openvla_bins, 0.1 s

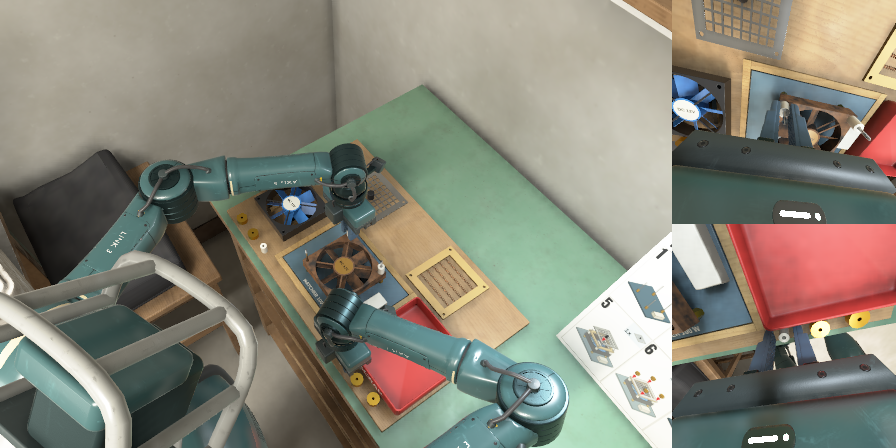R 13 251 1055, 3 54 84, 56 69 -46, 26. L 28 12 1151, 4 54 84, 57 68 -46, 13. Base. Camera 1854, -3 -54 -84

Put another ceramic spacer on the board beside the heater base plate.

128 125 124 128 128 128 60 128 124 122 128 128 128 0 128 128 128
